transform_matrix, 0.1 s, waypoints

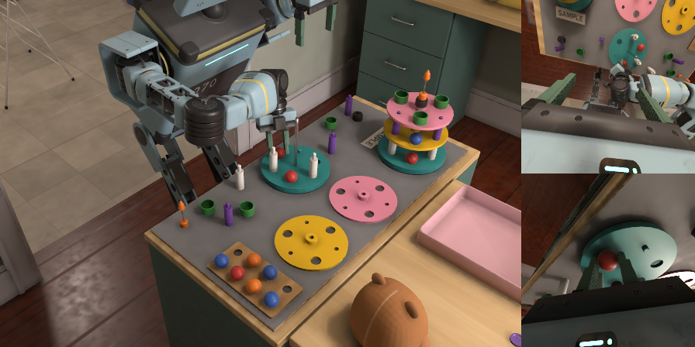R 394 -25 48, 27 -16 -95, 50 86 0, 35. L 426 74 396, 0 0 -100, 0 -100 0, 110. Base. Camera 1229 -957 1022, -53 55 -65, 72 69 -1
right matrix: -0.821 0.503 0.269 0.394 0.478 0.864 -0.156 -0.025 -0.311 0.001 -0.950 0.048; gripper: 0.035
left matrix: 1.000 0.001 0.003 0.426 0.001 -1.000 -0.003 0.074 0.003 0.003 -1.000 0.396; gripper: 0.110
base: 0.000 0.000 0.000

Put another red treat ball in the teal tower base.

right matrix: -0.823 0.501 0.267 0.394 0.477 0.865 -0.153 -0.024 -0.307 0.001 -0.952 0.049; gripper: 0.033
left matrix: 1.000 0.002 0.000 0.426 0.002 -1.000 -0.001 0.074 0.000 0.001 -1.000 0.396
base: 0.000 0.000 0.001
